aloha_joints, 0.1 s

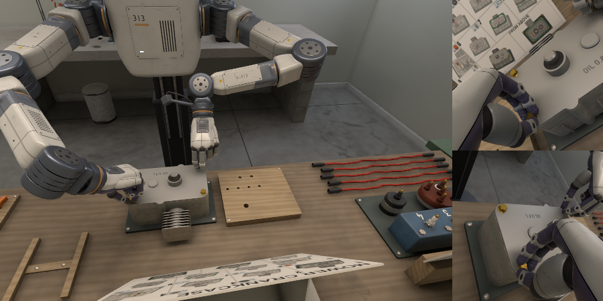R joints 79 20 -93 55 124 -88 -105, 562 -88 116, -3 4 -100, -72 69 5, 1, tips 15 39 123, 23 56 124, 6 55 124, -9 40 59, -21 40 54. L joints 76 42 -102 129 28 -80 93, 456 101 117, 5 0 -100, -100 7 -5, 0, tips 16 -40 123, 23 -55 124, 6 -55 124, -9 -40 59, -22 -39 54. Torso joints 784. Base. Camera 991 80 604, -76 14 -63, 16 99 3
[1.332, 0.733, -1.788, 2.254, 0.481, -1.399, 1.631, 0.00, 0.016, -0.040, 0.123, 0.023, -0.055, 0.124, 0.006, -0.055, 0.124, -0.009, -0.040, 0.059, -0.022, -0.039, 0.054, 1.375, 0.348, -1.620, 0.956, 2.167, -1.530, -1.837, 0.01, 0.015, 0.039, 0.123, 0.023, 0.056, 0.124, 0.006, 0.055, 0.124, -0.009, 0.040, 0.059, -0.021, 0.040, 0.054, 0.784, 0.000, 0.000, 0.000]

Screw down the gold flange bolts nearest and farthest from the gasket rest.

[1.422, 0.866, -1.875, 2.216, 0.569, -0.944, 1.199, 0.00, 0.016, -0.045, 0.122, 0.023, -0.054, 0.124, 0.006, -0.055, 0.124, -0.009, -0.041, 0.057, -0.021, -0.040, 0.052, 1.359, 0.523, -1.618, 1.213, 2.162, -1.189, -1.438, 0.00, 0.016, 0.044, 0.122, 0.023, 0.056, 0.124, 0.006, 0.055, 0.123, -0.010, 0.041, 0.057, -0.021, 0.040, 0.052, 0.783, 0.000, 0.000, 0.000]
